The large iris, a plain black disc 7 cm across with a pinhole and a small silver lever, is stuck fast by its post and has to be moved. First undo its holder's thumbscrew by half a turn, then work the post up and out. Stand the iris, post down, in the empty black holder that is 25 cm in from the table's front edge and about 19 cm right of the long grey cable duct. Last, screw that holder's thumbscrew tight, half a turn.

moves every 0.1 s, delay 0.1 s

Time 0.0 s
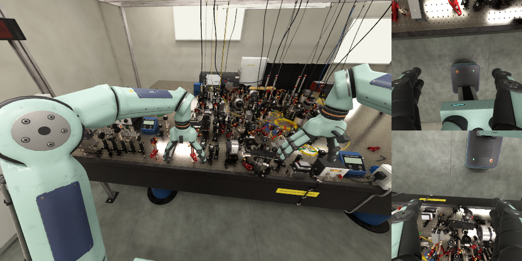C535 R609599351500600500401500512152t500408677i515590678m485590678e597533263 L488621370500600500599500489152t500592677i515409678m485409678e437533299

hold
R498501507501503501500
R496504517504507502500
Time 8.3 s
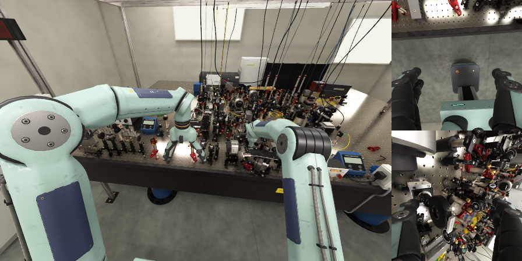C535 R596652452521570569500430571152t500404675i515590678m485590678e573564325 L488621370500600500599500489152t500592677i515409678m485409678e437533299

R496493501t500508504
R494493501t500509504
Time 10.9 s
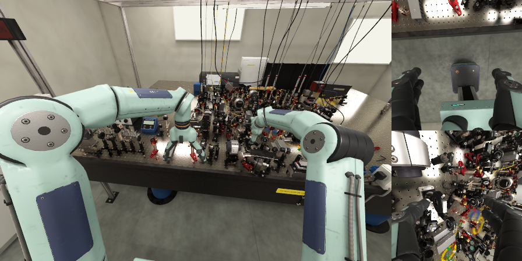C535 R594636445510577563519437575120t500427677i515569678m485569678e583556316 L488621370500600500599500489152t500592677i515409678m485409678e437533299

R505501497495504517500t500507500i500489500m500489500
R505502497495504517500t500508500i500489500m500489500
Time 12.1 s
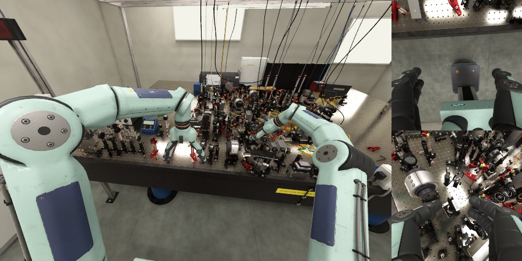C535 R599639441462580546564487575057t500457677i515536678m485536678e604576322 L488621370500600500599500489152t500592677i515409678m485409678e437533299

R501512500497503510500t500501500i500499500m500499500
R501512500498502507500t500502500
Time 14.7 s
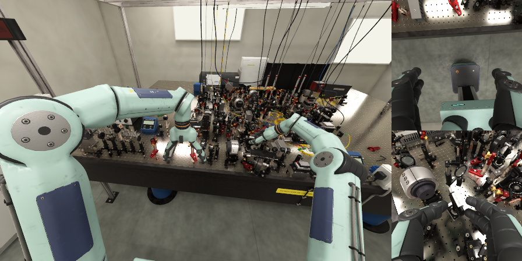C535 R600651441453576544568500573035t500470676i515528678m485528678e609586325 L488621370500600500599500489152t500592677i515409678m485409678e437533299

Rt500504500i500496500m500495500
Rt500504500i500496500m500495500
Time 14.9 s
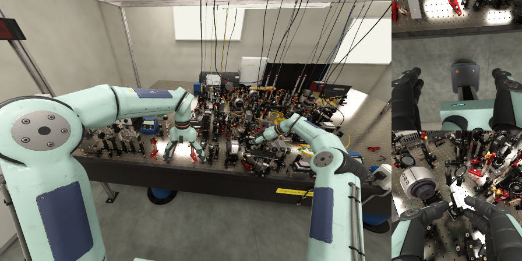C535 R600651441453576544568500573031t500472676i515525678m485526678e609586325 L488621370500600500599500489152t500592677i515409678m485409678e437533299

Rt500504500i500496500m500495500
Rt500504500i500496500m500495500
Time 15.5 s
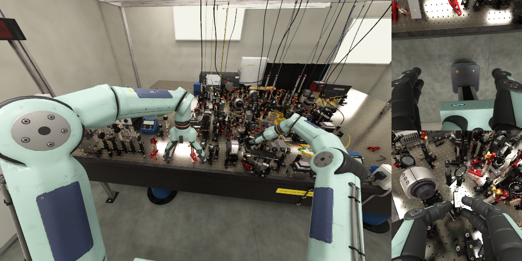C535 R600651441453576544568500573016t500480676i515519678m485518678e609586325 L488621370500600500599500489152t500592677i515409678m485409678e437533299

Rt500504500i500495500m500494499
Rt500504500m500498499
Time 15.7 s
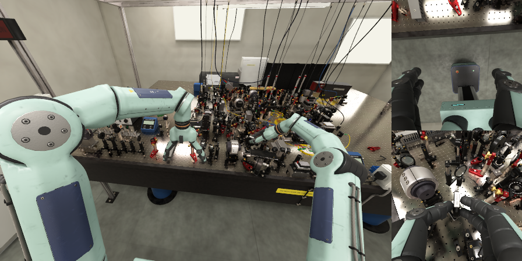C535 R600651441453576544568500573012t500482676i515516678m485516678e609586325 L488621370500600500599500489152t500592677i515409678m485409678e437533299

Rt500499500i500495500m500500499
Rt500508497i500494498m500493498
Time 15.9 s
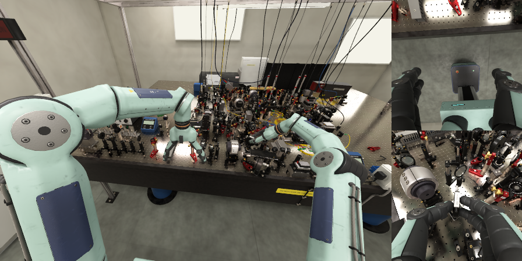C535 R600651441453576544568500573010t500482677i515515678m485515678e609586325 L488621370500600500599500489152t500592677i515409678m485409678e437533299

Rt500518492i500486494m500484494
Rt500529485i500480490m500477490
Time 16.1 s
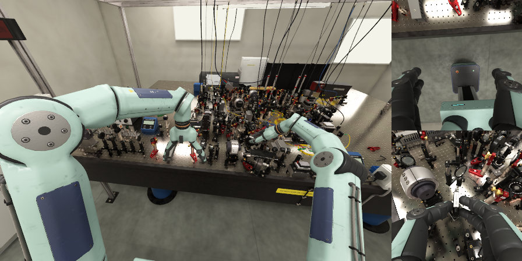C535 R600650441453576544568500573009t500482676i515514678m485514678e609586325 L488621370500600500599500489152t500592677i515409678m485409678e437533299

Ri500480490
R500499499500501500500t500528485i500480490m500477489
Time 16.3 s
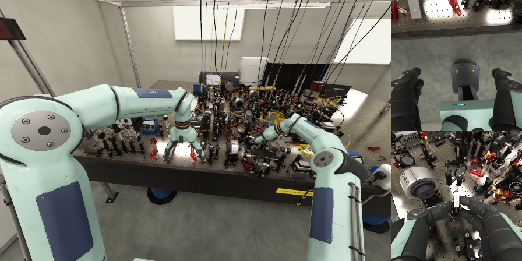C535 R600651441453576544568500573007t500484676i515513678m485513678e609586325 L488621370500600500599500489152t500592677i515409678m485409678e437533299

R500496499500502500500t500527486m500477490
R500494499500504500500
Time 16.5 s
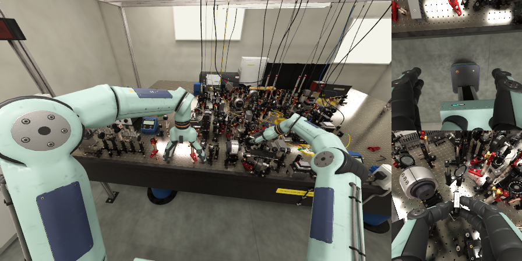C535 R600651441453576545569500572007t500484676i515513677m485513678e609586325 L488621370500600500599500489152t500592677i515409678m485409678e437533299

R500491499500506500500
R499490499500506500500
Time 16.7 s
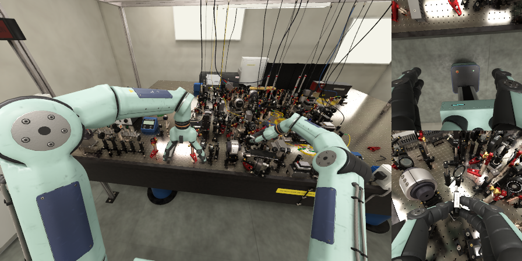C535 R600649441456577547572500569007t500484676i515513677m485513678e609582323 L488621370500600500599500489152t500592677i515409678m485409678e437533299

R499489499500506500500
R500490499500505500500
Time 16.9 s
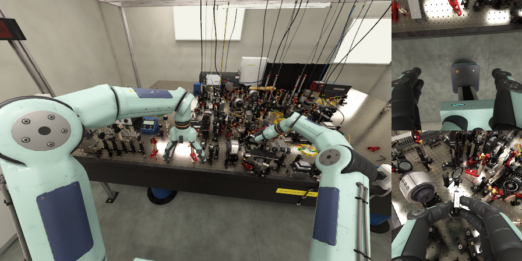C535 R599647441458576548575500566007t500484676i515513677m485513678e609579322 L488621370500600500599500489152t500592677i515409678m485409678e437533299

R500488499500504500500
R500487499500503500500
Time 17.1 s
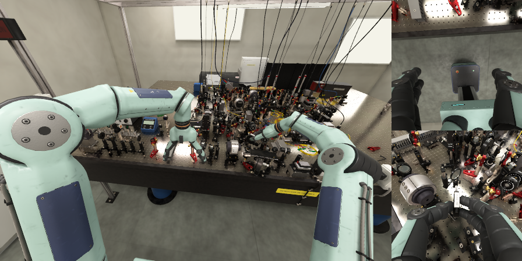C535 R600645441459576550577500564007t500484676i515513677m485513678e609578321 L488621370500600500599500489152t500592677i515409678m485409678e437533299

R500485500
R500485500
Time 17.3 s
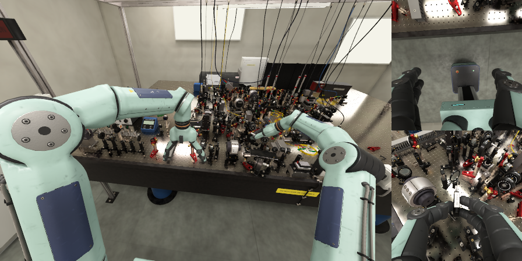C535 R600642441460577550578500562007t500484676i515513677m485513678e608575320 L488621370500600500599500489152t500592677i515409678m485409678e437533299

R499488500
R499492500
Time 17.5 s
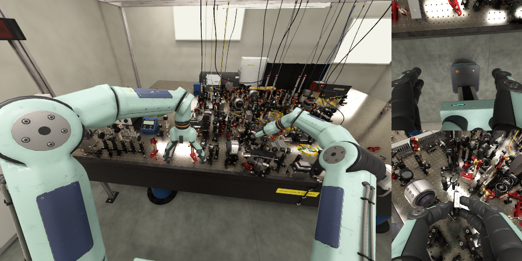C535 R600639441460576550578500562007t500484676i515513677m485513678e607575320 L488621370500600500599500489152t500592677i515409678m485409678e437533299

R500495500
hold
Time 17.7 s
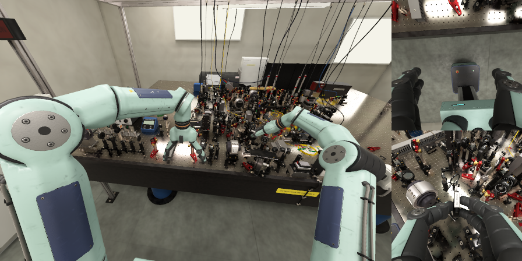C535 R599638441460577550578500562007t500484676i515513677m485513678e607574320 L488621370500600500599500489152t500592677i515409678m485409678e437533299

hold
R498491498501505500500e502489492
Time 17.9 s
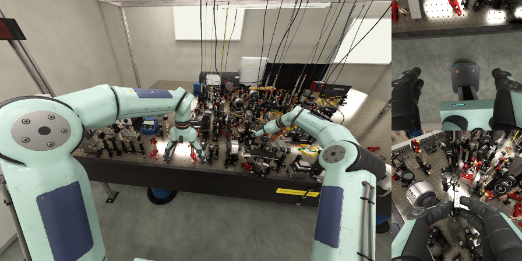C535 R599638441460577550578500562007t500484676i515513677m485513678e607574320 L488621370500600500599500489152t500592677i515409678m485409678e437533299

R496482497502510501500 L499500500
R492471495504514501500 L498500499
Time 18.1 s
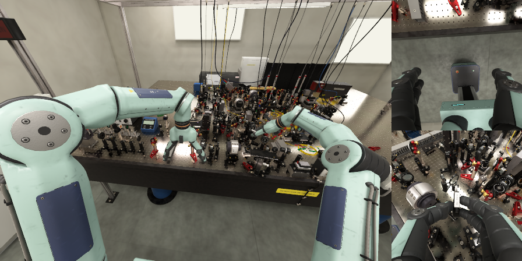C535 R599635440463576554582500557007t500484676i515513677m485513678e607570316 L487621370500600500599500489152t500592677i515409678m485409678e437533299

R487469496504516501500 L496499499
R478469498504517500500 L496500499
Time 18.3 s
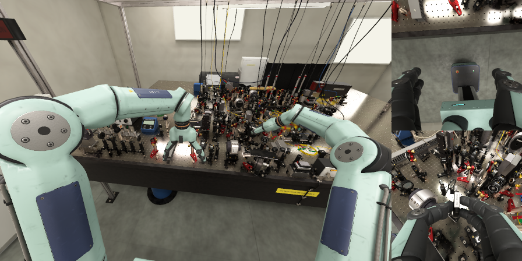C535 R597628440469574560588499547007t500484676i515513677m485513678e604562311 L487621370500600500599500489152t500592677i515409678m485409678e437533299

R470472500504517500500 L495500499
R463477503504516500500 L495500499
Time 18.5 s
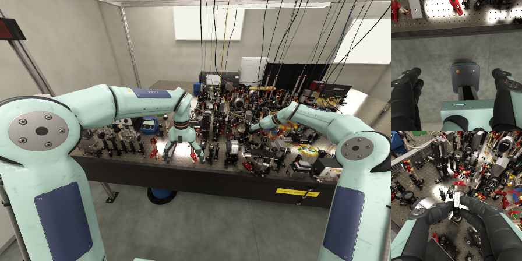C535 R593624440475572564592498539007t500484676i515513678m485513678e602559309 L486621370500600500599500489152t500592677i515409678m485409678e437533299

R460483505503514500500 L495499499
R459489506503512500500 L496500499
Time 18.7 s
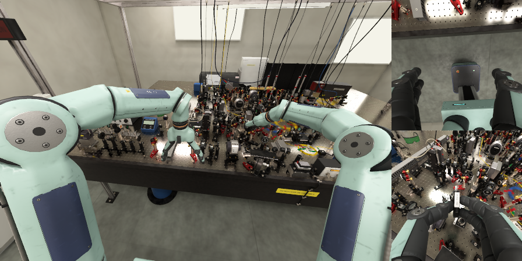C535 R585619441482570569596497528007t500484676i515513678m485513678e595552307 L485621370500600500599500489152t500592677i515409678m485409678e436533298

R459494506502510501500 L495500499
R459497506502509501500 L495500499
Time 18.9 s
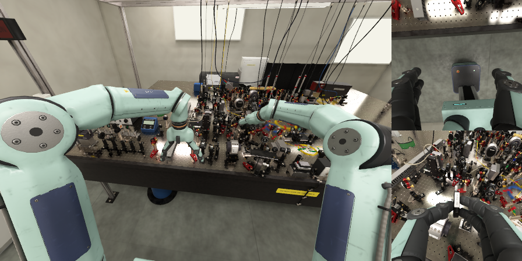C535 R577618442487569571598497520007t500484676i515513678m485513678e586548306 L484621370500600500599500489152t500592677i515409678m485409678e436533298

R459499507502509500500 L495500499
R458500507502510500500e454496505 L495500499
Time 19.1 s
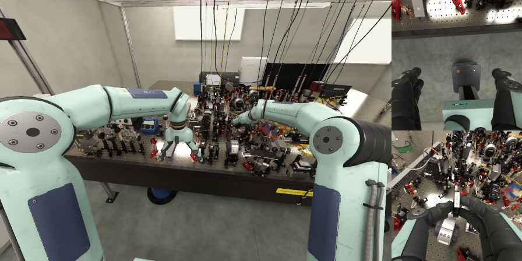C535 R568617443491568573599498514007t500484676i515513678m485513678e578547307 L483621370500600500599500489152t500592677i515409678m485409678e435533297

R456500507503510500500e454499505 L494500499
R454500508503510500500e449503505 L494500499
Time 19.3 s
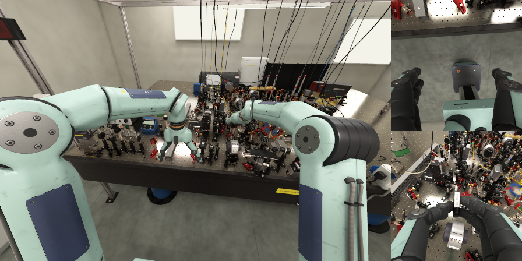C535 R560617445497567574600498507007t500484676i515513678m485513678e569546308 L482621369500600500599500489152t500592677i515409678m485409678e435533297

R451501509503511500500e440507506 L494499499
R448500509503511500500e433512505 L494499499
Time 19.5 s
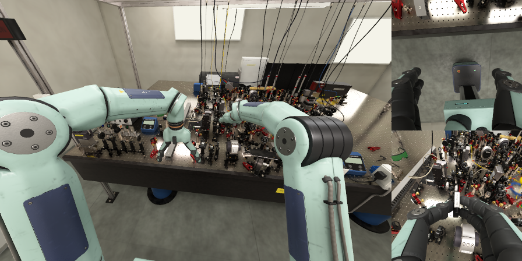C535 R550617447502565576600498500007t500484676i515513678m485513678e558546309 L481621369500600500599500489152t500592677i515409678m485409678e434533296

R447502509503511500500e433518505 L494500499
R449506509502510500500e439523506 L495500499
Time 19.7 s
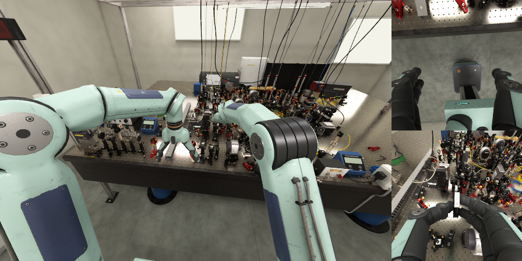C535 R539618448507564576600498492007t500484676i515513678m485513678e545548310 L480621369500600500599500489152t500592677i515409678m485409678e433532296

R453512509502508500500 L495500499
R458518509502506500500 L496500499
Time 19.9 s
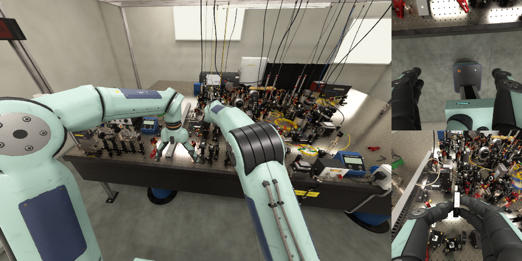C535 R529619450513563576599498485007t500484676i515513678m485513678e533553311 L479621369500600500599500489152t500592677i515409678m485409678e433533295

R464523508502504500500 L497500499
R471525506501503500500
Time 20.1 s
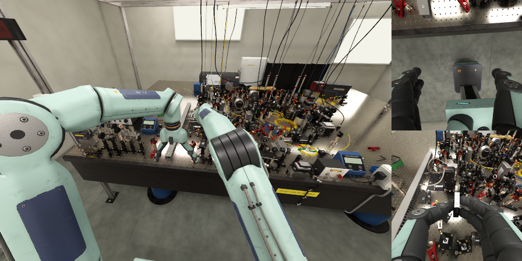C535 R520624452516562577598498481007t500484676i515513678m485513678e523559313 L478621369500600500599500489152t500592677i515409678m485409678e432532295

R479526504 L499500500
R487525502
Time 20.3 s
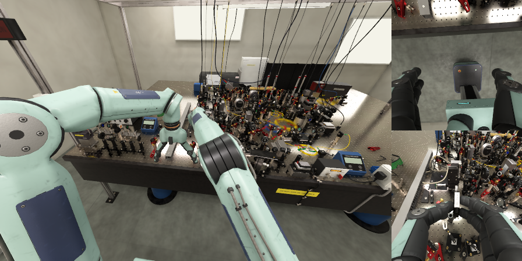C535 R514629453517562576598499479007t500484676i515513678m485513678e517565314 L478621369500600500599500489152t500592677i515409678m485409678e432532295

R493523501
R497520500
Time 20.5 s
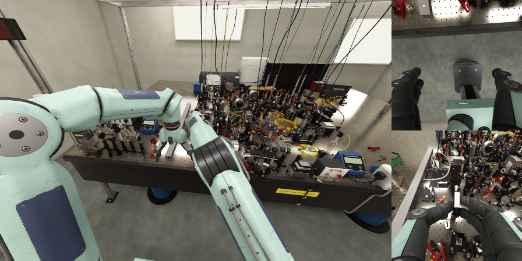C535 R512634454517562577598498479007t500484676i515513678m485513678e514568315 L477621369500600500599500489152t500592677i515409678m485409678e432532295

R499516500
R500512500
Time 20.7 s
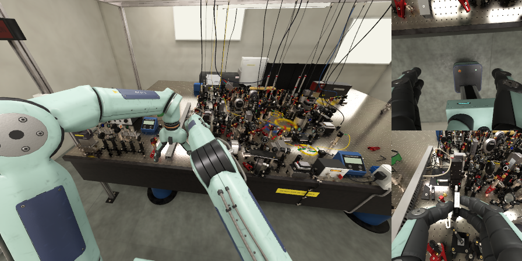C535 R511638454517562577598499479007t500484676i515513678m485513678e512570316 L477621369500600500599500489152t500592677i515409678m485409678e432532295

R501508500
hold
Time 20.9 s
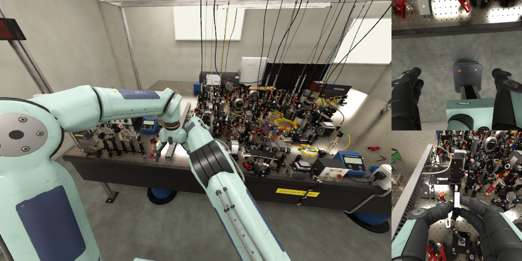C535 R511641454517562577598498480007t500484676i515513678m485513678e511572316 L477621369500600500599500489152t500592677i515409678m485409678e432532295

hold
hold
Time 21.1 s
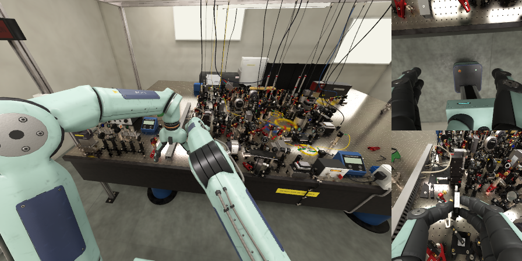C535 R512641454517562577598498479007t500484676i515513678m485513678e511572316 L477621369500600500599500489152t500592677i515409678m485409678e432532295

R500502500
R500504500
R500504500e502501502
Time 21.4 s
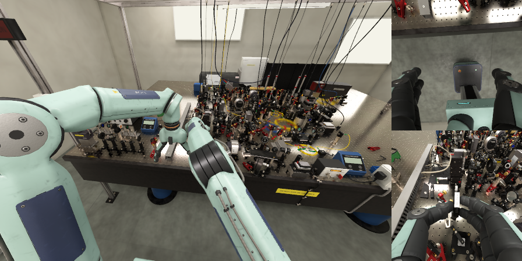C535 R512642454517562577598499480007t500484676i515513678m485513678e511572317 L477621369500600500599500489152t500592677i515409678m485409678e432532295

R499503500e503500502
R499501498e502498500
